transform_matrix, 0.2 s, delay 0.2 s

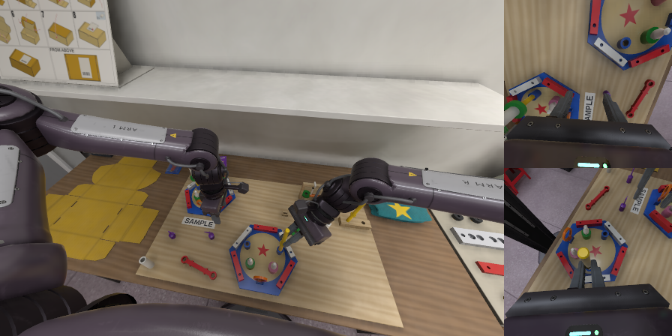R 334 -57 116, -29 50 -82, 87 50 0, 10. L 399 166 100, 0 0 -100, -100 0 0, 58. Base. Camera 134 13 621, 68 11 -73, 16 -99 0
right matrix: -0.410 0.865 -0.288 0.334 0.706 0.501 0.501 -0.057 0.578 0.003 -0.816 0.116; gripper: 0.010
left matrix: 0.002 -1.000 0.000 0.399 -1.000 -0.002 0.000 0.166 0.000 0.000 -1.000 0.100; gripper: 0.058
base: 0.000 0.000 0.000

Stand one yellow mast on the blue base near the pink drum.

right matrix: -0.411 0.866 -0.284 0.334 0.710 0.500 0.497 -0.057 0.572 0.003 -0.820 0.105; gripper: 0.000
left matrix: 0.002 -1.000 -0.001 0.399 -1.000 -0.002 0.000 0.166 0.000 0.001 -1.000 0.100
